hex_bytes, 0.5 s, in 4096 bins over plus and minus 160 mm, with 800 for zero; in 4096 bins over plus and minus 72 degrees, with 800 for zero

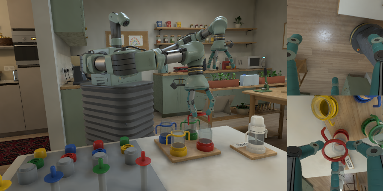R 211 203 735, 4 99 -16, 61 10 78, 53, tips 0 -36 146, 30 17 146, -29 16 146. L 445 38 1145, 0 100 0, -60 0 -80, 142, tips 0 82 147, 71 -41 147, -71 -41 147. Base. Camera 373, -1 17 99, 100 4 0

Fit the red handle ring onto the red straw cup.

7A88D8931809800813BC08008008008008008008008008007FE8007FE800800800000800800800800800800800800800800800800
